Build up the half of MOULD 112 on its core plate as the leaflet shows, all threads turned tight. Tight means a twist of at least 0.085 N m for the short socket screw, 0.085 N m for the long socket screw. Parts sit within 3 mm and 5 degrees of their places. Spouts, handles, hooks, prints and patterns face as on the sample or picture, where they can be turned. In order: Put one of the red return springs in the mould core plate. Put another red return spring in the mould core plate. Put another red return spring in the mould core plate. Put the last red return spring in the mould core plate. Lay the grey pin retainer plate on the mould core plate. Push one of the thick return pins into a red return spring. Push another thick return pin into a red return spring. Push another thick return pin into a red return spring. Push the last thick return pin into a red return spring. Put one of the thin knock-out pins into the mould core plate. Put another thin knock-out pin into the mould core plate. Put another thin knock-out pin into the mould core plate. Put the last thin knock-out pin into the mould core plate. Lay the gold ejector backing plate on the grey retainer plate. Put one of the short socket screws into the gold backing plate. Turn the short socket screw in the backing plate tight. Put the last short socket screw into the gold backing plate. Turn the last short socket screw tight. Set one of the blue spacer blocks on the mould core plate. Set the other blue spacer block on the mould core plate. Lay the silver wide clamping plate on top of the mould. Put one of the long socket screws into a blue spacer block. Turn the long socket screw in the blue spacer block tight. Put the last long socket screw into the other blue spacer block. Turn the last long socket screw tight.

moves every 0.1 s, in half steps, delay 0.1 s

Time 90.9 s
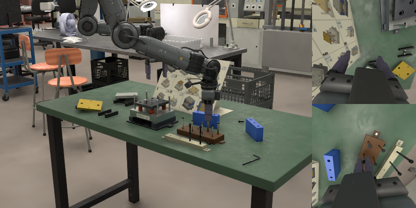C517 R550636645500600500478500402010e469547628 L498616749500600500410499457080e415549756

R495434506
R486418517
R473410530
R455420548
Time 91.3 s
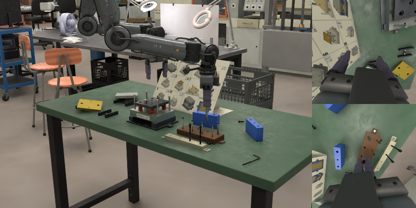C517 R548620648500600500478500402010e463549630 L498616749500600500410499457080e415549756

R442440563
R432462576
R428476581
R426482581
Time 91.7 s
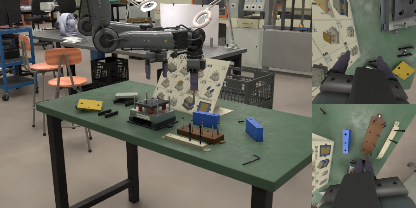C517 R535608662500600500478500402010e451551635 L498616749499600500410499457080e415549756

R426484579
R426486579
R426486581
R426486581
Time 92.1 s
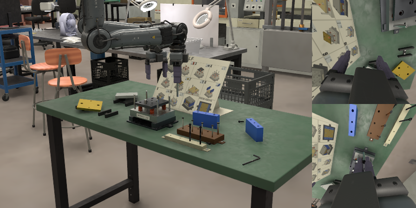C517 R518604680500600500478500402010e442551633 L498616749499600500410499457080e415549756

R426486581
R426484581
R430486578
R439496568
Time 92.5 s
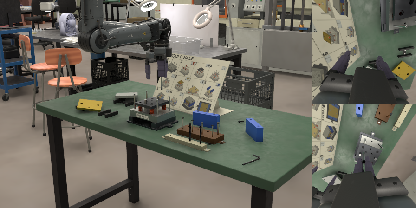C517 R502601698500600500478500402010e441551632 L498616749499600500410499457080e415549756

R451510553
R469526533
R486538517
R495536506
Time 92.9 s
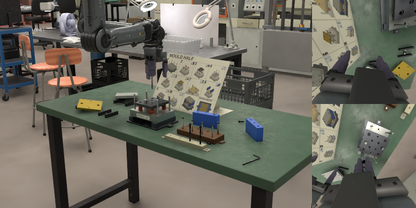C517 R493605708500600500478500402010e443551633 L497616749499600500410499457080e415549756

R498524502
R500510500
hold
hold
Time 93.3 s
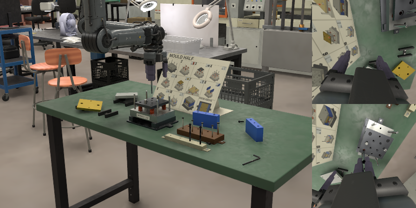C517 R492609709500600500478500402010e444551633 L498616749500600500410499457080e415549756

R500500500
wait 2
R500508500
R500518498
R500526498
R502528498
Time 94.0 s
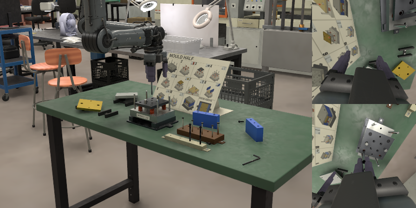C517 R492611709500600500478500402010e444551633 L498616749500600500410499457080e415549756

R502522498
R500514500
R500508500
R500506500
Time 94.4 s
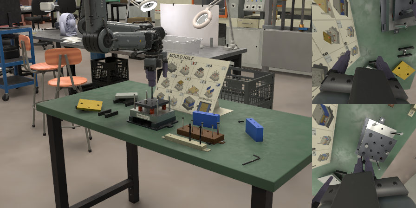C517 R492616708500600500478500402010e445551632 L498616749500600500410499457080e415549756

R500504500
hold
hold
R500508502
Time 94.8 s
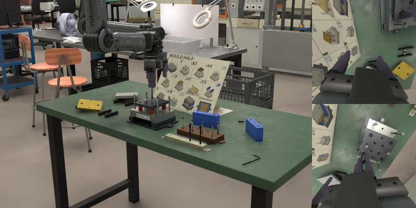C517 R492617708500600500478500402010e445551632 L498616749500600500410499457080e415549756

R500518502
R500528500
R500536500
R500540500
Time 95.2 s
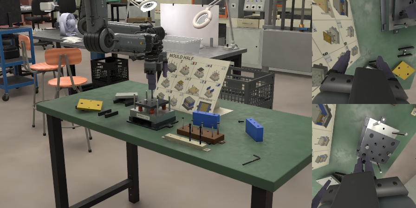C517 R492621709500600500478500402010e446551633 L498616749500600500410499457080e415549756

R500540500
R500534500e516500502
R500524500500500500510
R502512500500500500505
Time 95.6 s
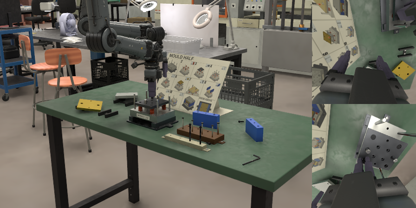C517 R492629709500600500478500402010e448551633 L497616749500600500410499457080e415549756

hold
hold
hold
hold
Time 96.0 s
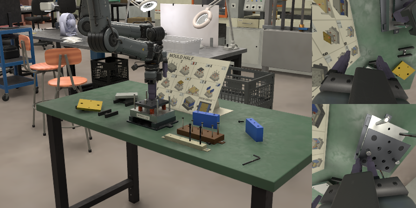C517 R493631709500600500478500402020e449551634 L498616749500600500410499457080e415549756

hold
hold
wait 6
R500486500
R500468498
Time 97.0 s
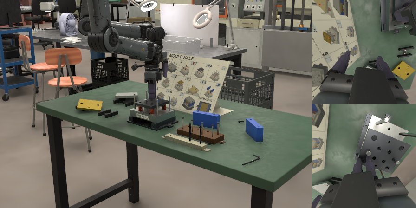C517 R493630709500600500478500402015e449551634 L498616749500600500410499457080e415549756

R507448491
R518438482500500500511
R536452463
R552478445
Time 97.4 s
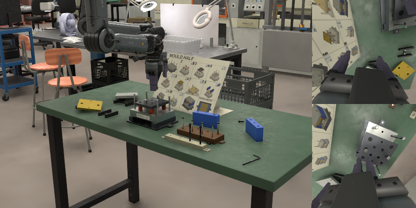C517 R495619706500600500478500402015e446551632 L498616749500600500410499457080e415549756

R565498430
R570512424
R572518423
R574518421
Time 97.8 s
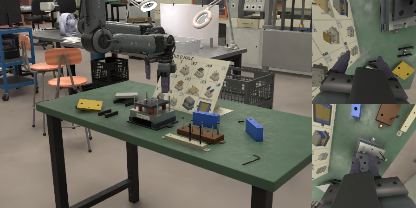C517 R510619690500600500478500402026e444551630 L498616749500600500410499457080e415549756

R574516423
R572516423
R572518423
R574518421
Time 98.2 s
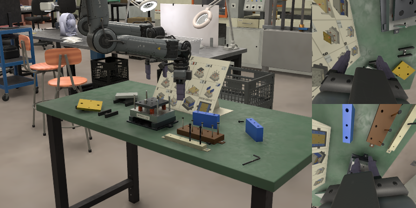C517 R526623673500600500478500402026e448551630 L497616749500600500410500457080e415549756

R574516421
R572516423
R572516423
R572516423e569482477
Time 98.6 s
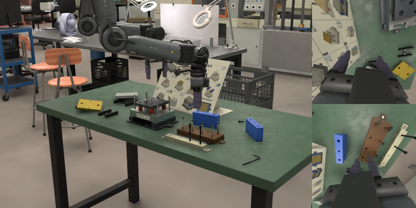C517 R542627655500600500478500402026e459550629 L498616749500600500410500457080e415549756

R569516426
R563514432
R545510452
R527506470
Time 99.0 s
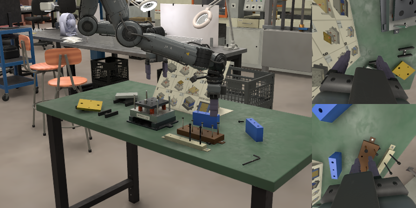C517 R557630640500600500478500402026e474545624 L498616749500600500410500457080e415549756

R511504487
hold
R500500500
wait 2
R500506500500500500491
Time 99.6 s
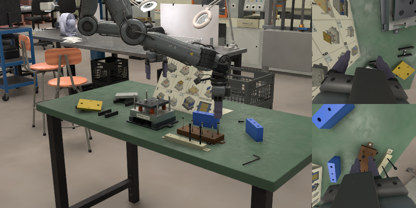C517 R559631637500600500478500402026e478544623 L498616749500600500410499457080e415549756

R500516500
R502524500
R502528502
R502524502
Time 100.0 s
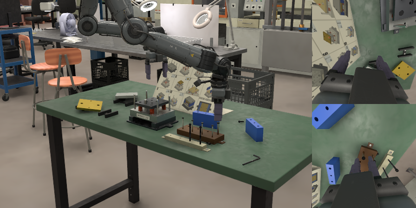C517 R559634637500600500478500402026e479543623 L498616749500600500410499457080e415549756

R502518500
hold
hold
R500500500500500500489
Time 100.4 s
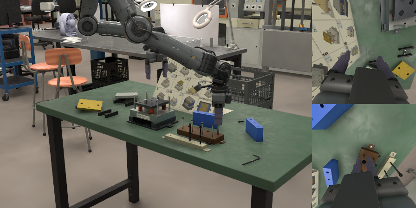C517 R560638637500600500478500402017e482542624 L498616749500600500410500457080e415549756

hold
hold
hold
R500500500500500500496
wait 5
R500486500
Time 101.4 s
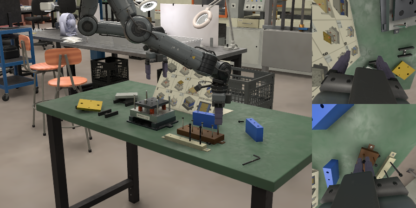C517 R560638637500600500478500402010e482542624 L498616749500600500410499457080e415549756

R498470502
R493458505
R485454513
R463456527
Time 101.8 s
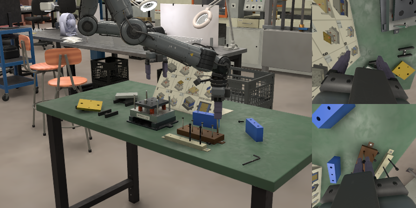C517 R559631638500600500478500402010e478543624 L498616749500600500410499457080e415549756

R438464542
R420468555
R416464560
R414462562
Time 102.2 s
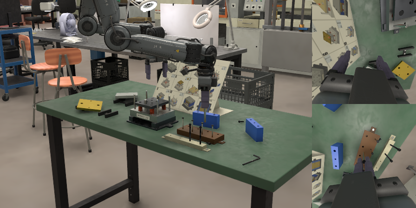C517 R545622648500600500478500402010e463549627 L497616749499600500410499457080e415549756

R414462562
R414464562
R414464562
R414462562
